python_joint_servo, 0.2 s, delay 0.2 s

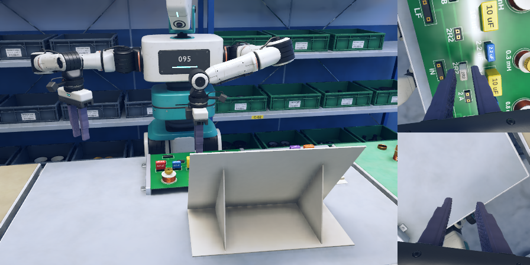R joints 80 88 -69 124 -84 99 80, 330 -390 958, 0 0 -100, -69 -73 0, 40. L joints 104 17 -107 108 -81 74 -2, 375 24 895, 0 0 -100, 100 0 0, 27. Torso joints 340. Base. Camera 1439 -119 1423, -91 12 -40, 14 99 0
right.servo_j([1.392, 1.535, -1.201, 2.170, -1.471, 1.731, 1.400])
right.gripper.move(0.040)
left.servo_j([1.815, 0.296, -1.862, 1.889, -1.412, 1.294, -0.032])
left.gripper.move(0.027)
torso.move(0.340)
base.move(0.000, 0.000, 0.000)

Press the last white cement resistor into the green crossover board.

left.servo_j([1.855, 0.493, -1.866, 1.907, -1.383, 1.344, -0.213])
left.gripper.move(0.031)
